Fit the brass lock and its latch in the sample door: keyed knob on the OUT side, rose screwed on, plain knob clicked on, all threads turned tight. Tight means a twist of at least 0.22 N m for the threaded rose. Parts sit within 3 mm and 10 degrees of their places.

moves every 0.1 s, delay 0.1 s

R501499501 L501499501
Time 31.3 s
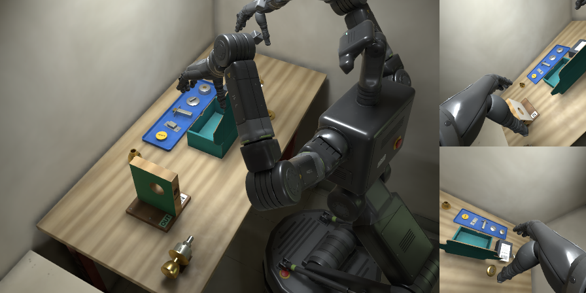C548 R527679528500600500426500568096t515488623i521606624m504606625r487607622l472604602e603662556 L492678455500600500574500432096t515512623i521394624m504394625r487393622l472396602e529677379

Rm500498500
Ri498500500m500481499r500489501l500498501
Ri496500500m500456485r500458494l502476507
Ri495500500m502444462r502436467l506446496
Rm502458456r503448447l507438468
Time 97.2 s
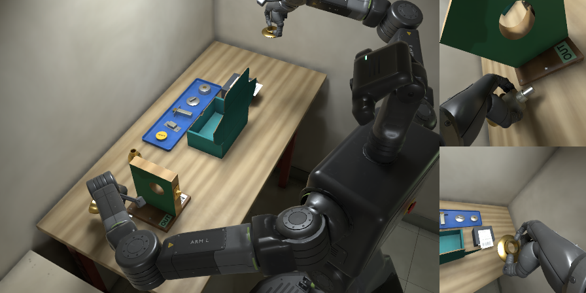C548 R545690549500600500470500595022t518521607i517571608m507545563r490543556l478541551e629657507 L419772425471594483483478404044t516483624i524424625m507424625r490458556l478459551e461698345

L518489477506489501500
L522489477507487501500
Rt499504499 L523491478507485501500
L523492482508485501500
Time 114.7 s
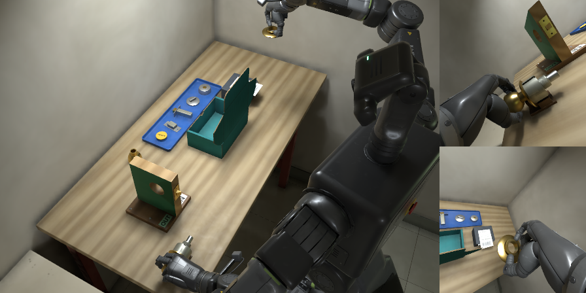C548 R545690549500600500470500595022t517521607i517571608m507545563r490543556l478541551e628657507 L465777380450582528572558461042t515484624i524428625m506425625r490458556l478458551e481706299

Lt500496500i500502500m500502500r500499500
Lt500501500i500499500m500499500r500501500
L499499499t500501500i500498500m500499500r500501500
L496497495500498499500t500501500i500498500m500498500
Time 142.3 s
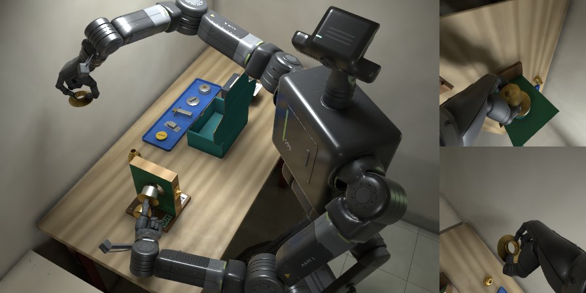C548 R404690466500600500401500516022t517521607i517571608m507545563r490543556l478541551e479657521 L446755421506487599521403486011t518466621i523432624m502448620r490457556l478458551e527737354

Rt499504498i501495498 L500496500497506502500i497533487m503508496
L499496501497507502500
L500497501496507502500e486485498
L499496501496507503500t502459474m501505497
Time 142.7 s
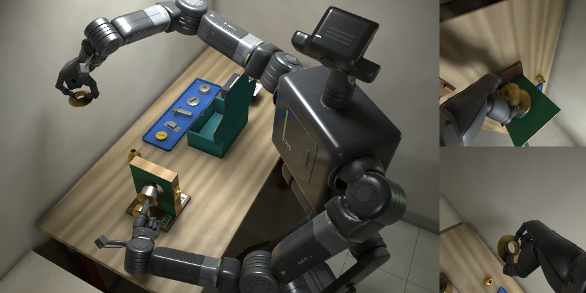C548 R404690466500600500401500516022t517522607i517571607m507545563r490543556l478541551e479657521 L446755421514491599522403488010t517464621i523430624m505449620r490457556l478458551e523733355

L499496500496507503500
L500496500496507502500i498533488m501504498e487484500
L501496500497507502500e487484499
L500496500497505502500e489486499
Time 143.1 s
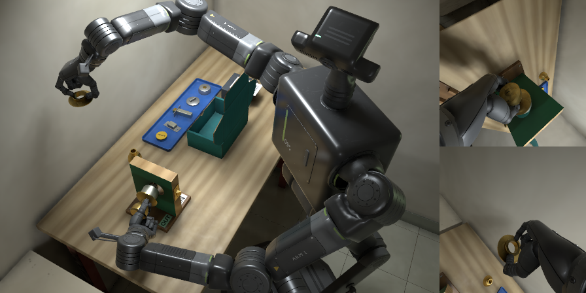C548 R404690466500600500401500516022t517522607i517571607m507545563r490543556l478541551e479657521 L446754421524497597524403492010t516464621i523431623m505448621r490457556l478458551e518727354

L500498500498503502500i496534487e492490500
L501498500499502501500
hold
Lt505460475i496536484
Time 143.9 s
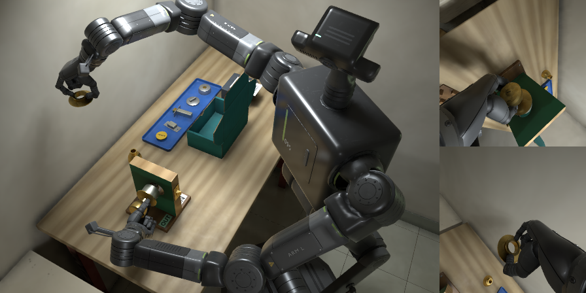C548 R404690466500600500401500516022t517522607i517571607m507545563r490543556l478541551e479657521 L445754421528500596525404493008t513463620i522432623m506447621r490457556l478458551e516724354

L503498500500501498500i497534486e496495499
L503498500499502497500m499503499e494492499
L503498500498502496500
L503498500498502496500
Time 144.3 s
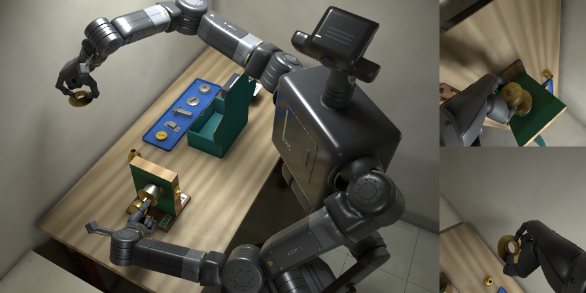C548 R404690466500600500401500516022t517522607i517571607m507545563r490543556l478541551e479658521 L446754421530500595522403493006t510461620i524432623m506448621r490457556l478458551e514722353

L504498501499502496500t511463477i496533486m500504498e493490503
L504498500499502496500e493488502
L504498500499502496500e493489502
L503498500499501497500e494493503
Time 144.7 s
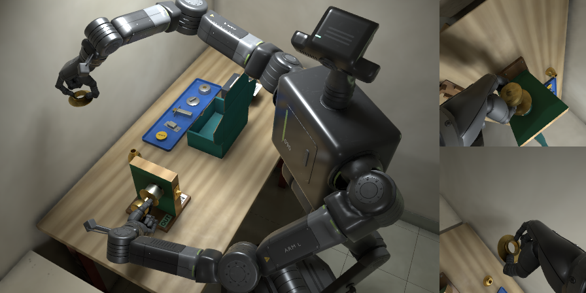C548 R404690466500600500401500516022t517522607i517571607m507545563r490543556l478541551e479657521 L447754422532501595516401495006t510461620i524432623m506448621r490457556l478458551e512718354

Le496496502
L502498500500500499500
Lt512463477m500503499
hold
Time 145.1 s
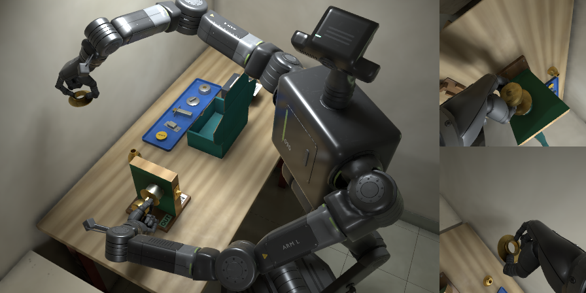C548 R404690466500600500401500516022t517522607i517571607m507545563r490543556l478541551e479657521 L447754422533501594514401496006t510461620i524432623m506448621r490457556l478458551e512717354

hold
L502498499501499500500
L502498500501498500500t513463476i495534486
L502498499501498500500e501499494
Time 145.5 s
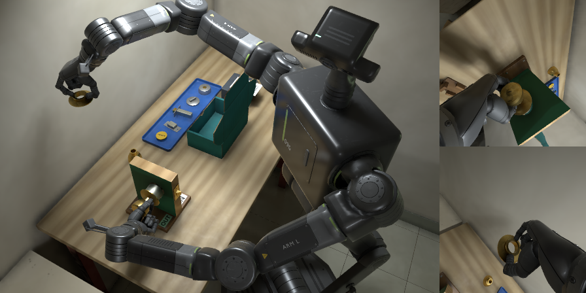C548 R404690466500600500401500516022t517522607i517571607m507545563r490543556l478541551e479657521 L447754422532500595513401496006t511461620i524432623m506448621r490457556l478458551e512718354

L502498500501498500500e498498495
L502499500
L503498502
L504498503
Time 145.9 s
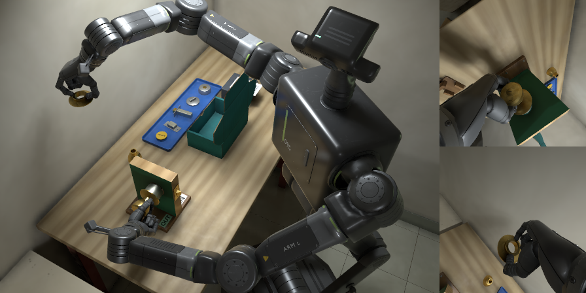C548 R404690466500600500401500516022t517522607i517571607m507545563r490543556l478541551e479657521 L447754423530499595513401495006t511461620i525432623m506449621r490457556l478458551e512718352

L504498503
L503499502t513462476m500502500
hold
hold
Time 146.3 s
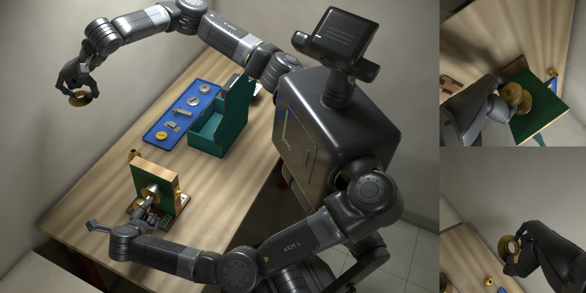C548 R404690466500600500401500516022t517522607i517571607m507545563r490543556l478541551e479657521 L448754423530499595513401495006t512461620i525432623m506449621r490457556l478458551e513718351

hold
L502498500500501500500t514462475
hold
hold
L502498500
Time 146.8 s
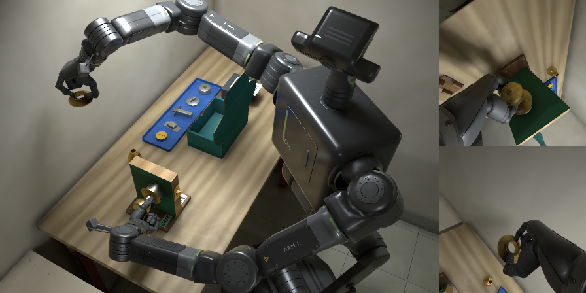C548 R404690466500600500401500516022t517522607i517571607m507545563r490543556l478541551e479657521 L448754424531499595513401495006t513461620i525432623m506449621r490457556l478458551e512718352

L502498501
L503498502m500499500
hold
hold
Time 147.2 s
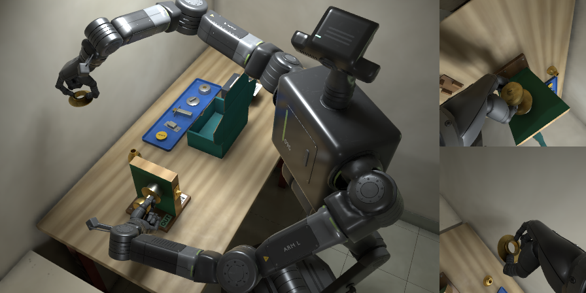C548 R404690466500600500401500516022t517522607i517571607m507545563r490543556l478541551e479657521 L449754424531499595513401495006t514461620i525432623m506449620r490457556l478458551e513719352

hold
L502499499500500500500
L502498499499500499500
L502498500499500497500
L502497501498499496500
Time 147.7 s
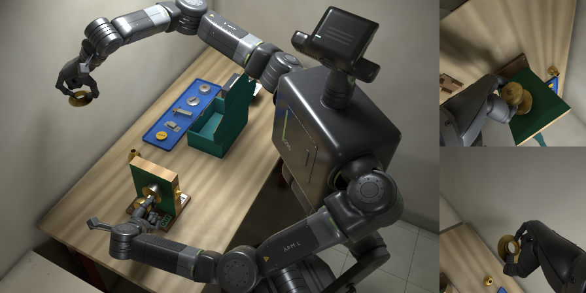C548 R404690466500600500401500516022t517522607i517571607m507545563r490543556l478541551e479657521 L449754424531500595512401496006t514461620i525432623m506449620r490457556l478458551e512718352

L503498501498499495500
L503498500497499496500t513462475m500501500e495493500
L502498500498500496500
hold
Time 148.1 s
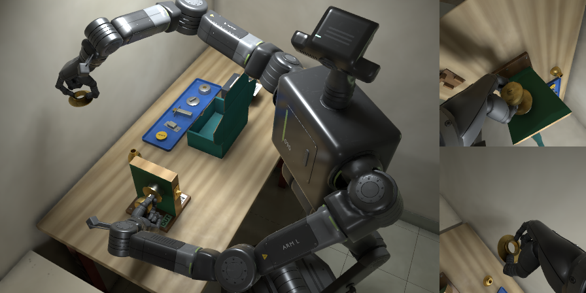C548 R404690466500600500401500516022t517522607i517571607m507545563r490543556l478541551e479657521 L449754425530502595506400500006t515462620i525431623m506449620r490457556l478458551e511716352

L502498500500500499500
hold
hold
hold
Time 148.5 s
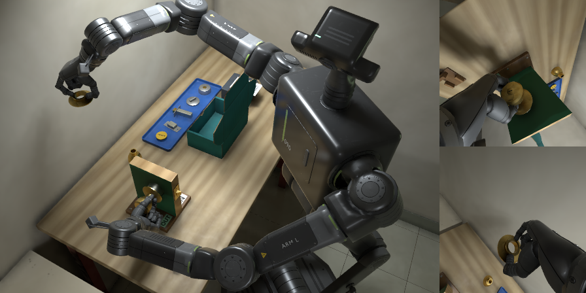C548 R404690466500600500401500516022t517522607i517571607m507545563r490543556l478541551e479657521 L449754425530502595504400500006t515462620i525431623m506449620r490457556l478458551e511716352

L502498499500500499500e497494500
L502498499499500498500e494492501
L501497499498500496500e494490503
L502497500497500494500
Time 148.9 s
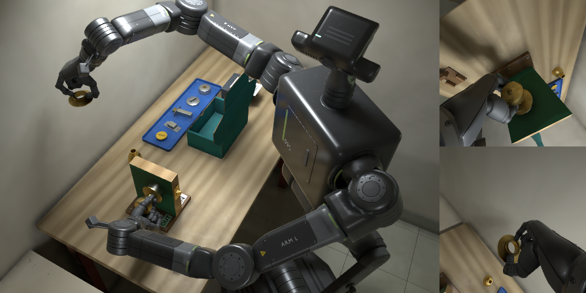C548 R404690466500600500401500516022t517522607i517571607m507545563r490543556l478541551e479657521 L449754425530502595501400502006t515462620i525431623m506449620r490457556l478458551e510714352

Rt501504499 L502497500496500493500
L502497500496499493500e493489508
L502497500496499493500
L502497500496500494500
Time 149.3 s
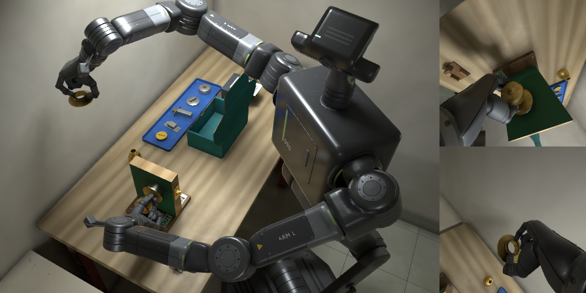C548 R404690466500600500401500516022t517521607i517571607m507545563r490543556l478541551e479657521 L449753425529505595492401507006t515462620i525431623m506450620r490457556l478458551e508710355

L502498500497500495500e494491510
L501498499498500496500
hold
L502498500
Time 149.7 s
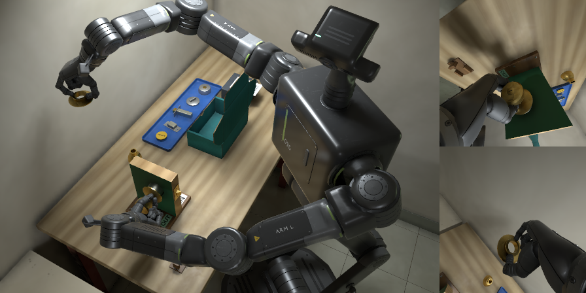C548 R404690466500600500401500516022t517521607i517571607m507545563r490543556l478541551e479657521 L449753425530506595486402511006t516462620i525431623m506450620r490457556l478458551e506707358

hold
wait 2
L502498499501500501500
L502498499501501501500
L503498500
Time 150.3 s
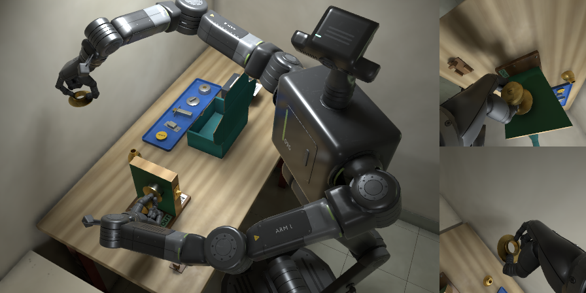C548 R404690466500600500401500516022t517521607i517571607m507545563r490543556l478541551e479657521 L450753425530506595487401510006t516462620i525431623m506450620r490457556l478458551e506708357

hold
L503498501500500501500
L503498501
L503498502
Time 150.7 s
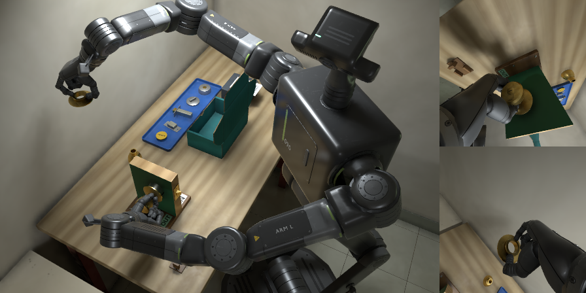C548 R404690466500600500401500516022t517521607i517571607m507545563r490543556l478541551e479657521 L450753426531506595488401510006t516462620i525431623m506450621r490457556l478458551e506708357

L503498502
hold
hold
hold
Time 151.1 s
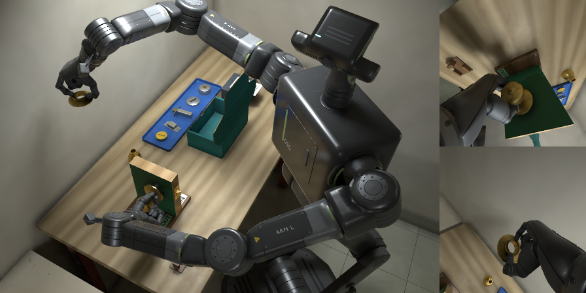C548 R404690466500600500401500516022t517521607i517571607m507545563r490543556l478541551e479657521 L450753426531506595488401510006t516462620i525431623m506450621r490457556l478458551e506708356

L502499500
L502498501
L503498502
L503498502t512464479m499510492
L503499502
L503498501
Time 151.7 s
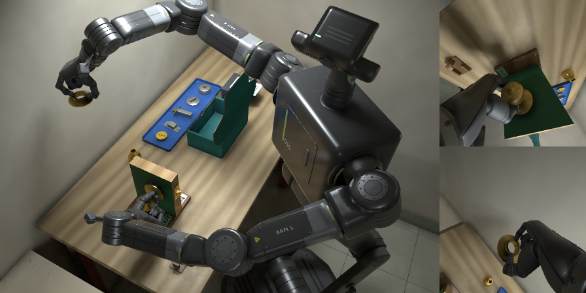C548 R404690466500600500401500516022t517521607i517571607m507545563r490543556l478541551e479657521 L451753427531506595488401510004t518461620i524432623m506454617r490457556l478458551e507708356

L503498501t510460475i494537484m499505498
hold
Lt509461476m499503500
hold
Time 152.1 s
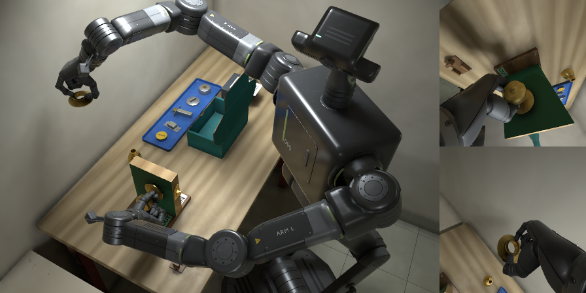C548 R404690466500600500401500516022t517521607i517571607m507545563r490543556l478541551e479657521 L451753427531506595488401510001t519461621i525431624m505457615r490457556l478458551e507708356

Lt508463477i494538484m500504498
hold
L502499501
L504499502501499501500
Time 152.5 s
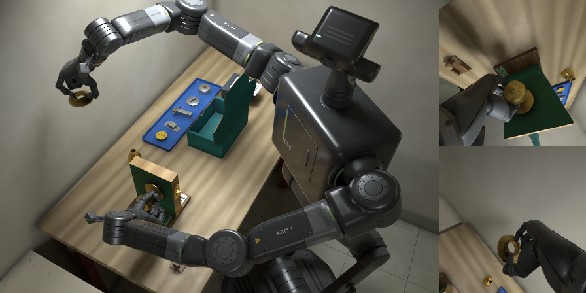C548 R404690466500600500401500516022t517521607i517571607m507545563r490543556l478541551e479657521 L451753427531506595488401510000t518460621i524431624m505460614r490457556l478458551e507708356

L505500503502498503500e503502489
L507500505503498504500e504503486
L507500505503498505500e505504487
Rt499504499 L506500505504498505500e506506489
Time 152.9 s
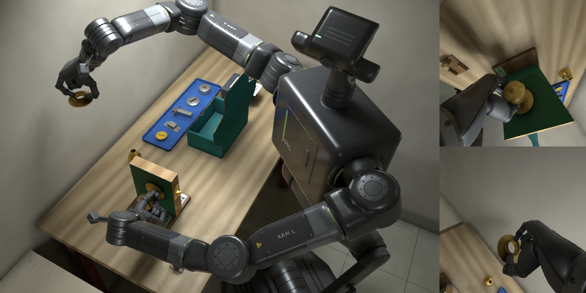C548 R404690466500600500401500516022t517521607i517571607m507545563r490543556l478541551e479657521 L452753429528505596492401507000t518461621i523431624m505461614r490457556l478458551e508710351

L505500503503498504500
L504499502
L503499502501500501500
L503499502t507463478m500499500
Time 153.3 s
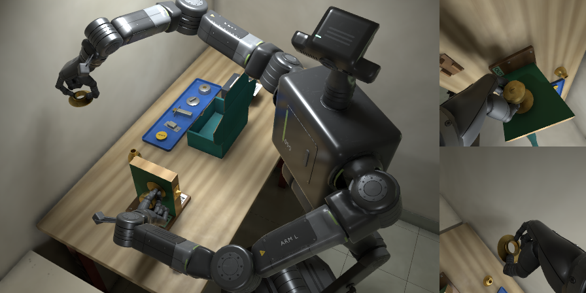C548 R404690466500600500401500516022t516521607i517571607m507545563r490543556l478541551e479657521 L453753429525503597496400504000t519461621i523431624m505461614r490457556l478458551e510711348

hold
hold
Lt506465480i496535486m500501500
L503499501t503482492i498518495m500501500
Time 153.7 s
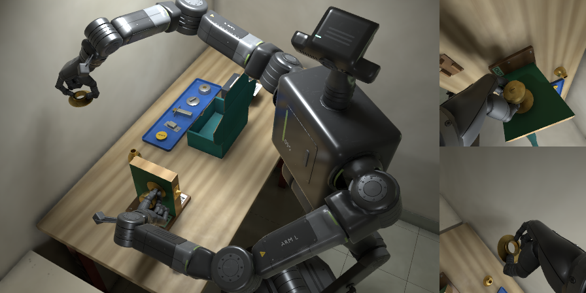C548 R404690466500600500401500516022t516521607i517571607m507545563r490543556l478541551e479657521 L453753429525503597497400504000t519461621i523431624m505460614r490457556l478458551e510711347

Lt500501500i499500500m500500499
L502498500500500500500i499499500m500498500
L502498499t501502500i500498500
L501498499t501502500i500498500m500497501
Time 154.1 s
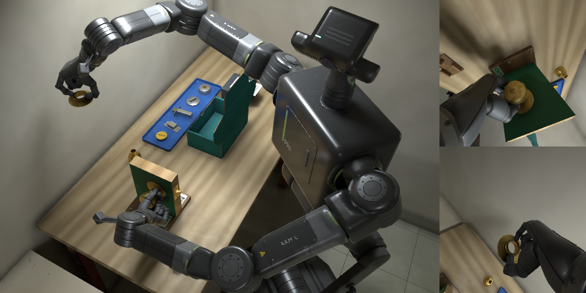C548 R404690466500600500401500516022t516521607i517571607m507545563r490543556l478541551e479657521 L453753429525503597497400504003t519462621i523429624m505459614r490457556l478458551e510711347

L499499499t500503500i500498500m500496501
L497500500t498515502i500490501m499480507r500500503l500500502
L494500501t497524502i500483501m500470509r500502506l501502505
L493500501t497521502i500487501m500472508r500501504l500501503
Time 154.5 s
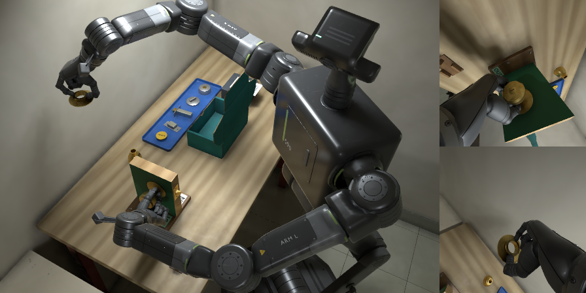C548 R404690466500600500401500517022t516521607i517571607m507545563r490543556l478541551e479657521 L452754430526503597497400504030t517475623i523419625m505441620r490457559l478459553e509711349

L494500501t498510501i500494500m501482504r500502505l501502505
L497500500i501501500m502489503r500501504
Li501503501r500502503l501501504
Lt500499501i500504501r500500502
